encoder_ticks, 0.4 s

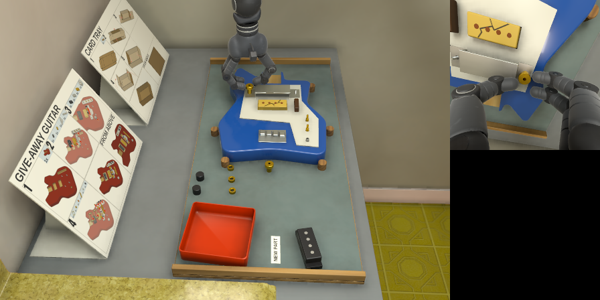R joints 111 40 -113 79 -84 17 100, 885 -381 81, -1 0 -100, 89 46 -1, 21, tips 0 -23 158, 15 22 160, -15 20 160. Torso joints 546. Base. Camera 490 762 911, 29 -68 -67, -93 -35 -5
3306,2503,759,2951,1095,2243,3186,21,0,-23,158,15,22,160,-15,20,160,546,0,0,2048

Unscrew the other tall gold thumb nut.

3313,2504,749,2954,1102,2250,3345,11,0,-21,158,15,13,160,-15,13,160,546,0,0,2048
